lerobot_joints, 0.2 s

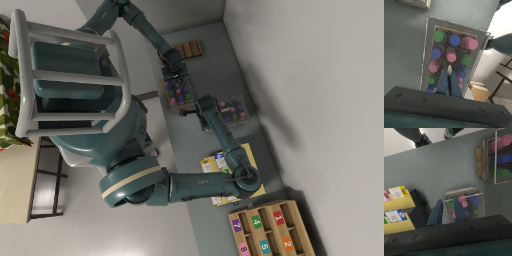R joints 80 27 -102 112 75 -78 99, 359 -60 946, -1 0 -100, 20 98 0, 25. L joints 67 51 -97 120 -116 77 -29, 347 186 908, 1 1 -100, -98 21 -1, 5. Torso joints 503. Base. Camera 171 -325 1973, 12 25 -96, 89 -46 0
{"right_j1.pos": 79.6, "right_j2.pos": 26.9, "right_j3.pos": -102.4, "right_j4.pos": 112.1, "right_j5.pos": 75.1, "right_j6.pos": -77.9, "right_j7.pos": 99.4, "right_grip.pos": 22, "left_j1.pos": 67.5, "left_j2.pos": 50.8, "left_j3.pos": -97.1, "left_j4.pos": 120.1, "left_j5.pos": -115.8, "left_j6.pos": 76.8, "left_j7.pos": -28.5, "left_grip.pos": 5, "t1.pos": 502.5, "forward.pos": 0.0, "left.pos": 0.0, "turn_left.pos": 0.0}

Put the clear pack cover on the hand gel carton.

{"right_j1.pos": 79.6, "right_j2.pos": 26.9, "right_j3.pos": -102.4, "right_j4.pos": 112.1, "right_j5.pos": 75.1, "right_j6.pos": -77.9, "right_j7.pos": 99.4, "right_grip.pos": 22, "left_j1.pos": 66.9, "left_j2.pos": 50.7, "left_j3.pos": -97.2, "left_j4.pos": 119.2, "left_j5.pos": -115.7, "left_j6.pos": 75.8, "left_j7.pos": -29.4, "left_grip.pos": 16, "t1.pos": 502.6, "forward.pos": -0.1, "left.pos": 0.0, "turn_left.pos": 0.0}
